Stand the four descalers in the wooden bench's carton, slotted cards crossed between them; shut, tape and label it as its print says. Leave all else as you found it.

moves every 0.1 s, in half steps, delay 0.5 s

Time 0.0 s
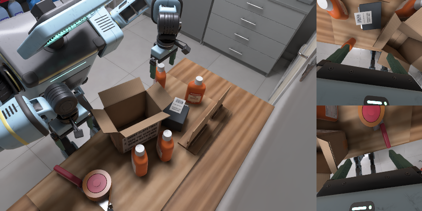C551 R436681353499600501434500425110e375639310 L514659426500600501435500424110e505610502

hold
R500496500e503508498 L500496500
R500484500e508512498 L500484500e488474500
R500472500e511508498 L498470501e482454501
R498460501499500498500e510496501 L498458501499500498500e479442500
R499448503e509486504 L498448501e479438500
R499442503e510478506 L498442501e479438500
R500448500e504474507 L500448500e484442500
R500454500e501470509 L500454500499500498500e486444499
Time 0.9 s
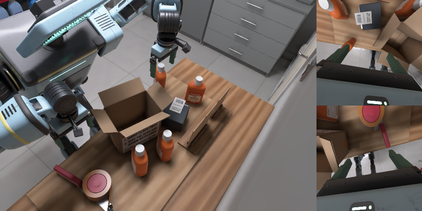C551 R436679353500600501434500425110e376640310 L514657426500600500435500424110e504608502

R500456500499500498500e499466510 L498456501e485444502
R500452500e497464511 L498452501e484444500
R500454500e495462512 L499454503e486446499
R498458501e494462513 L500458500e486446499
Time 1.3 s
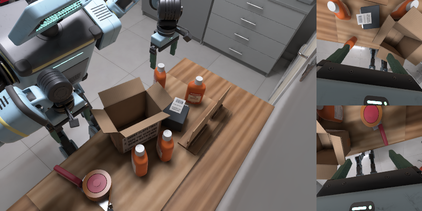C551 R436667353500600500434500425110e378638311 L513645427501600500435500424110e500595502

R498458501e493462516 L500458500e483446498
R500458500e491462517 L500458500e482448497
R501462502e491464519 L500462500e484452496
R501468502e490466522 L500468500e483456494
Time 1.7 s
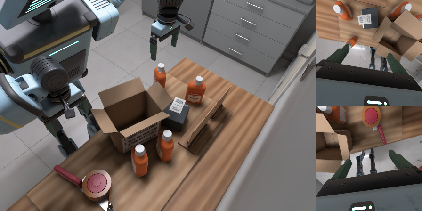C551 R436658353501600499434500425110e378630313 L513636427501600499435500424110e496583502

R502478499501500502500e486472524 L503478498501500502500e485462490
R502492496502500503500e489486520 L505494497e491476484
R502504496e497502511 L504506495501500502500
R502510499501500502500 L503512498
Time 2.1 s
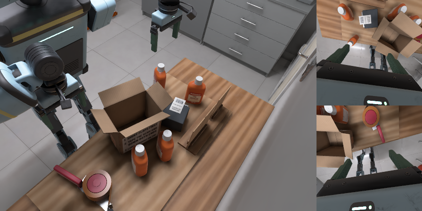C551 R436647353501600499434500425110e376622316 L513625427502600499435500424110e493571502

hold
L498490501499500498500
hold
R498498501 L498496501
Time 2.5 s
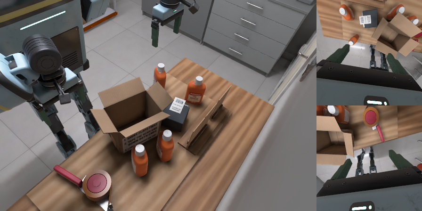C551 R436643353500600500434500425110e373616321 L513621427501600500435500424110e489563500

L501496502
L504494507498496501500
L508490514497492499500
L512488521496490500500
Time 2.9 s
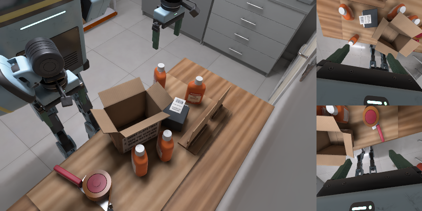C551 R437644353499600501434500425110e374617321 L514622426500600500435500424110e490563499

L513486527494488501500
L517484534494484501500
L519482540491480501500e491500547
L519482544489478502500e489502553
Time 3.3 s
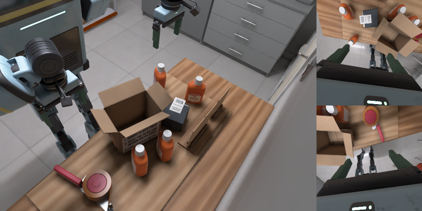C551 R436644353499600501434500425110e374617321 L514622427500600500436500423110e490563500

L518482550489476504500e489508560
R500500500 L518484554485474506500e492516562
L517486557483472507500e490522571
L515488558483472510500e489526572
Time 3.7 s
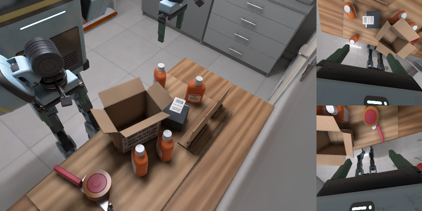C551 R436644353499600501434500425110e374617321 L518619434499600495445496417110e490564506

L514494559482472513500e490534571
L510498557480470514500e490542571
L504504551480470517500e490550571
L498510545478474518500e493560567
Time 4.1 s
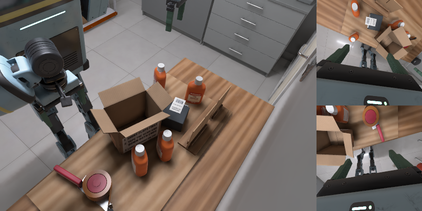C551 R436644353499600501434500425110e374617321 L521616443498599486459487410110e487566519

L497512539475476521500e493568564
L494518529475478524500e499576554
L494520522476478526500e501580546
L501526518478480527500e507588535
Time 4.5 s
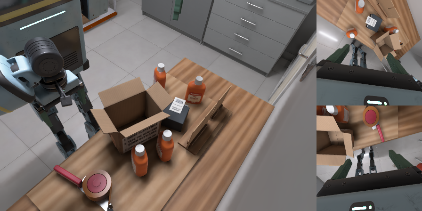C551 R436644353499600501434500425110e374617321 L524614457493595469485468406110e485573535

L511530515480484526500e510590524
L520538511482484524500
L528544504485486525500e520588498
L528544493487490526500e526582485
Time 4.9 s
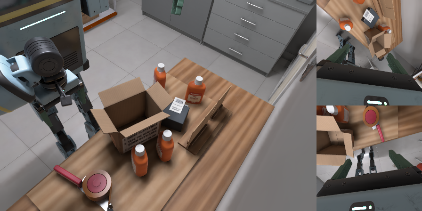C551 R436644353500600501434500425110e374617321 L523618465485585450508450413110e484588548

L523552480492494526500e529582471
L520556463495496524500e534578459
L520548451497500518500e535566449
L519556445502502515500e538558438
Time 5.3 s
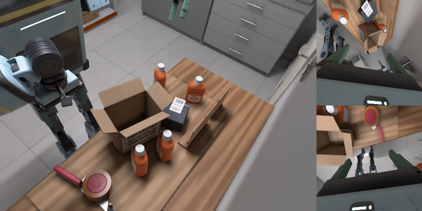C551 R436644353499600501434500425110e374617321 L526625468477573435529442424110e486608554

L520560435507504512500e540548430
L520554428511504507500e539534424
L516552424515506503500e538524418
L510542422518508499500e534510415
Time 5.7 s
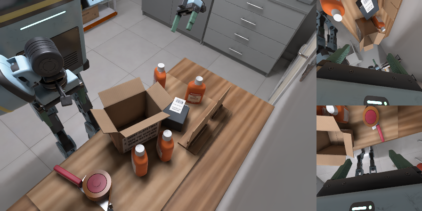C551 R437644353500600500434500425110e374617321 L531636462467564430543444429110e493626548

L506538420520508495500e533500414
L506530420521508492500e528492414
L509522425522508487500e524482414
L511514431524506481500e519474417
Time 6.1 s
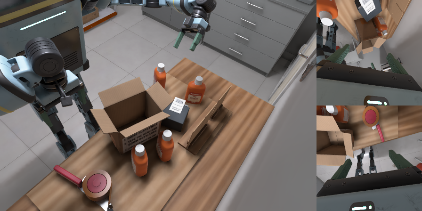C551 R437644353499600501434500425110e374617321 L536649447459565435545452424110e501637533

L514512436526506478500e514468420
L515508443526508473500e510464422
L514502445525512467500e506460427
L513492446521516465500e502458432
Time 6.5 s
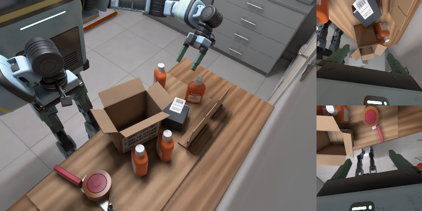C551 R436644353499600501434500425110e374617321 L538656430458575449538464415110e508637514

L506488448519518466500e498460437
L503484450517520465500e496462442
L501480453515520466500e493462448
L500480461514520469500e491466452
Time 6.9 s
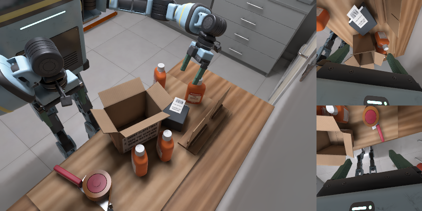C551 R436644353499600501434500425110e374617321 L541658417471590468527475407110e512631496

L500478465513518471500e489468458
L501478469511514475500e490472464
L502480476511512480500e492476470
L502482480509510483500e491478477
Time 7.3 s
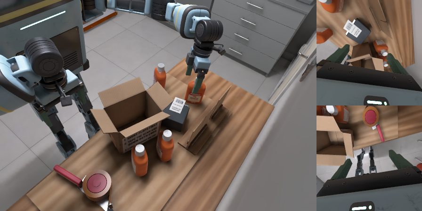C551 R436644353500600500434500425110e374617321 L542656407490598482510483402110e512622482

L501486486505508485500
L500486488503506489500
L499494494501504495500
hold
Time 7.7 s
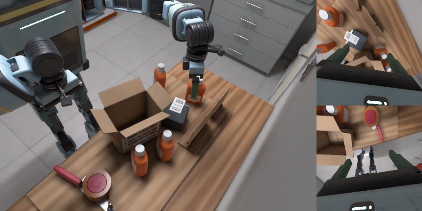C551 R436644353499600501434500425110e374617321 L542651398511599494494494400110e509615472

hold
hold
B501501500
B504506502
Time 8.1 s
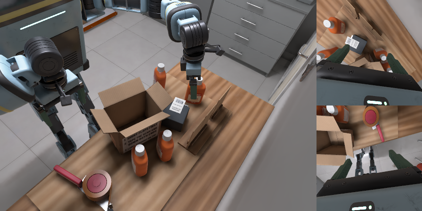C551 R436644353500600500434500425110e374617321 L543648395520598497488500401110e508611468

B508512504
B512519506
B516525508
B519529509
B521532510
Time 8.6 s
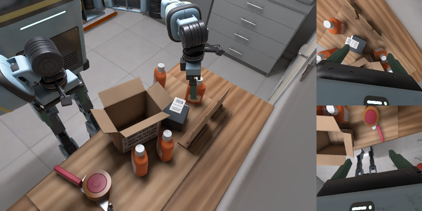C551 R437644353500600501434500425110e374617321 L543647395521598497487499401110e508611468

B522534510
B522534511
B521533511
B519530510
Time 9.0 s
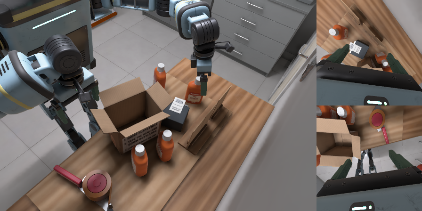C551 R449644357500600501436500423110e385617323 L554648401521598497490499401110e516611473

L497498499502500499500 B517527508
L497498499 B514522506
B510515505
B506508503
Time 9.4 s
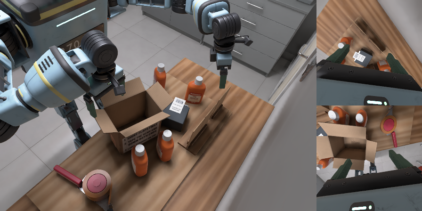C551 R469644364499600500438500421110e405617328 L573648412521598498493499400110e532611482

L496498498500500500500
hold
hold
hold
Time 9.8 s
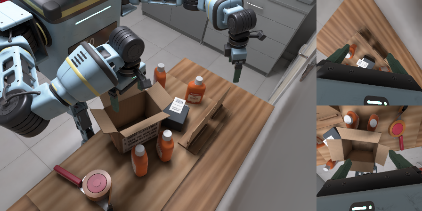C551 R484644370499600500440500420110e422617333 L586648420521598499495500400110e545611489

hold
hold
hold
hold
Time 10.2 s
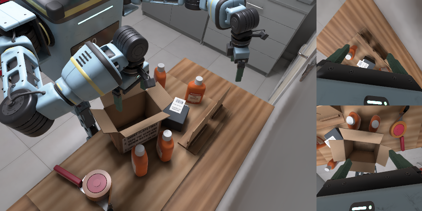C551 R485644370500600500440500420110e425617333 L587647421521598499495500400110e547611491

R490502492e483490494 L495512499500496500494
R476506479e461480486 L486528496500490500475
R454512462e430470476 L474554492500480500500
R434516446e403470473 L463576489500472500460
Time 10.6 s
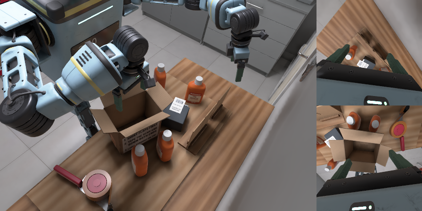C551 R485644370499600500440500420110e425617333 L588648421521598499495500400110e547611491

R419518434e389488477 L456584489500468500460
R412518429e385508482 L459578489498468501460
R411524427e385520489 L470564492499476503461
R413524426e388520498 L481540495501486502500
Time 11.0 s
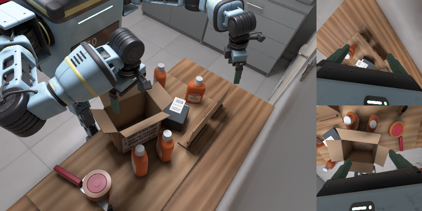C551 R481645368499600500440500420110e421615332 L586652420521598500501500400110e547612491

R418518432 L491512496
R426518441498500501500 L496506500500498500500
R447512457 L501502502
R469506474
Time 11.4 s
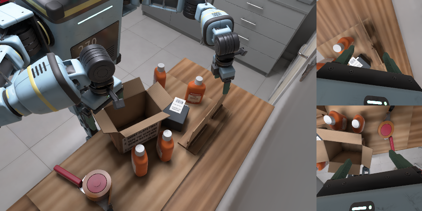C551 R464649353500600501440501420110e398612327 L577670418520598505524500403077e547621490

R487504489500500500500
hold
hold
hold
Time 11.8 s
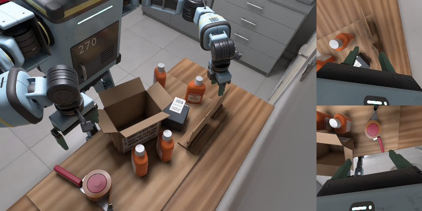C551 R447653340500600500440500420110e376616328 L575673417520598506528500404060e547623489

L506508503500490500497
L516518507500478500496
L529530513500462500496
L539540519500446500500
L543546521500438500496
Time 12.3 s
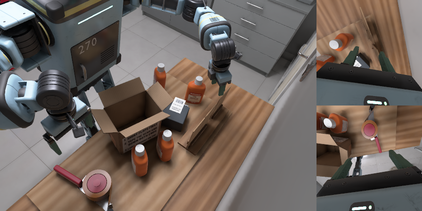C551 R444654337500600500440500420110e370617329 L576673417520598506528500404060e547623489

L542550520500440500500
L530556515500456500496
L517562509500474500500
L506552503499490498496
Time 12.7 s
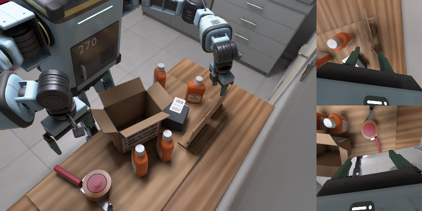C551 R444654338500600500440500420110e371617329 L579676419519598509543500410053e546625488

L503536501499498498500e498510497
L500516500500500500496
L500498500
L500494500500500500496
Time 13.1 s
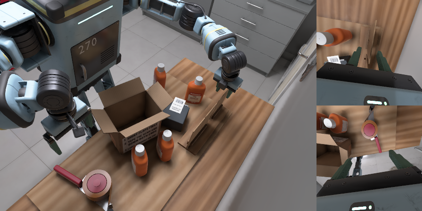C551 R444654337500600500440500420110e371617329 L587687423513598516576501435045e544631482

L500498500
L500502500500500500496
hold
L500500500500500500496
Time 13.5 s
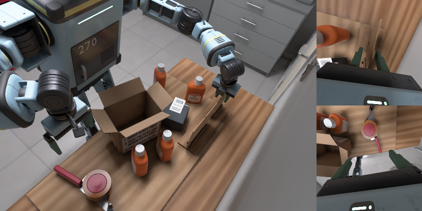C551 R444654338500600500440500420110e371617329 L589696423512598516579500439037e543634481

hold
L500500500500500500496
L500500500
L500500500500500500496
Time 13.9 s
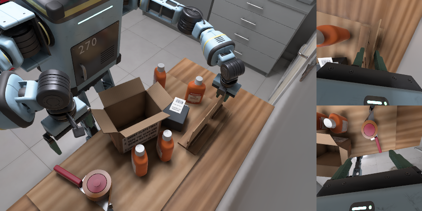C551 R444654338500600500440500420110e371617329 L588695423512598516580500439029e543634481

hold
L500500500500500500496
hold
L500500500500500500497
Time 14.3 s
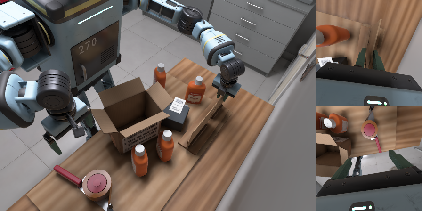C551 R444654338500600500440500420110e371617329 L588695423512598516579500439021e543634481

hold
L500500500500500500497
hold
L500500500500500500497
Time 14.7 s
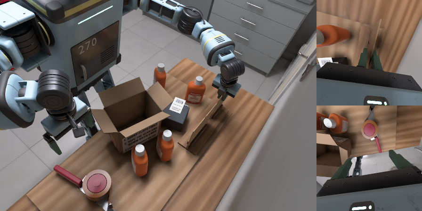C551 R444654338500600500440500420110e371617329 L588695423512598516579500439013e543634481

L500490500
L500476500
L500446500
L500414500
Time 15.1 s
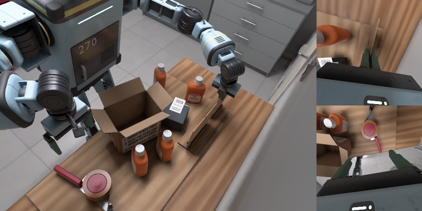C551 R444654338500600500440500420110e371617329 L588695423513598516579500439005e543634481

L502388499500500500506
L502378499
L502372499e499432494
L500372500e494428490
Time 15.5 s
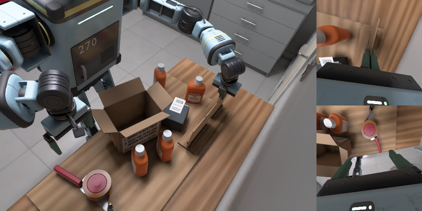C551 R444654338500600500440500420110e371617329 L588693423512598516579500439002e543633481

L490390492502514499500
L474422476502536499500
L461460465500554500500
L452486458500562500500
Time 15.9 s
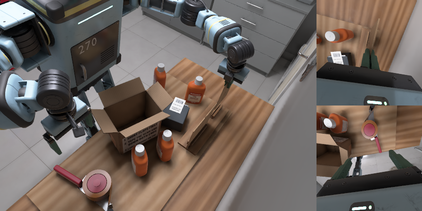C551 R444654338500600500440500420110e371617329 L588670423512598516579500439002e545623482

L450502458500564500500
L449508456500566500500e502502503
L450506458500566500500e501500502
L448506459500566500500e499504498
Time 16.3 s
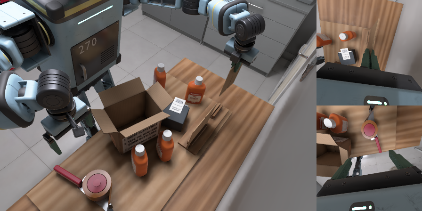C551 R444654338500600500440500420110e371617329 L586647421515598515571500430002e543610480

L449504456498566501500e497506495
L448506454498566501500e496506489
L446508455500566500500e495506487
L447506457500566500500
